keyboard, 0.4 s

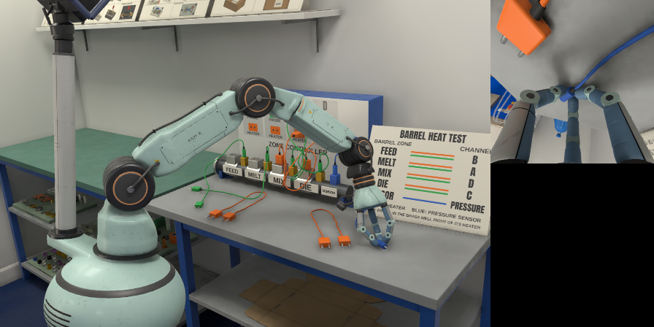R 331 627 1221, 18 90 -40, 91 -1 40, 12, tips 0 -18 147, 9 8 144, -9 7 146. Base. Camera 1443, -2 30 95, 100 7 0

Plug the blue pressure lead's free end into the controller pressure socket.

> r5 x12 thumb 0 8 -5 index -8 -6 -7 middle 8 -6 -6
